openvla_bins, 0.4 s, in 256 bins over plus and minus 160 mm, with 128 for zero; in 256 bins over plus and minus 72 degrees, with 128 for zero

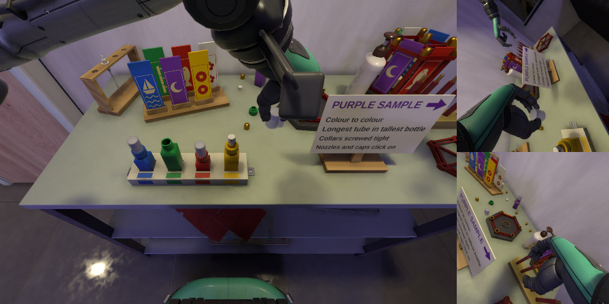R 525 -186 361, 0 62 78, -49 -68 54, 38, tips 15 20 124, 23 73 125, 6 73 125, -10 40 66, -21 39 60. L 80 -66 313, -9 39 92, -94 28 -21, 15, tips 16 -31 124, 24 -60 125, 7 -61 125, -10 -43 56, -22 -42 51. Base. Head 0 40. Camera 1220, 0 -62 -79

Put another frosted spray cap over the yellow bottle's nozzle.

128 128 128 128 128 128 102 128 128 128 128 128 128 128 128 128 128 128 128 128 128 128 128 128 128 128 128 128 1 128 128 128 128 128 128 128 128 128 128 128 128 128 128 128 137 182 128 128 128
